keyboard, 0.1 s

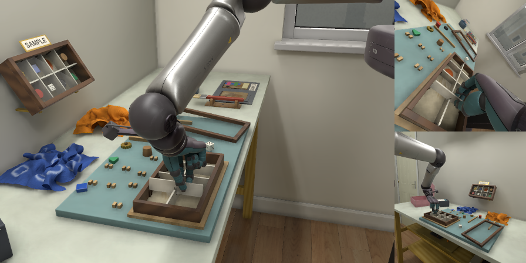R -31 423 671, 14 99 2, 25 -5 97, 0, tips 15 39 124, 24 53 125, 6 53 126, -10 43 56, -22 42 51. Base. Camera 1309, 0 41 91, 100 1 0

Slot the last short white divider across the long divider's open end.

-
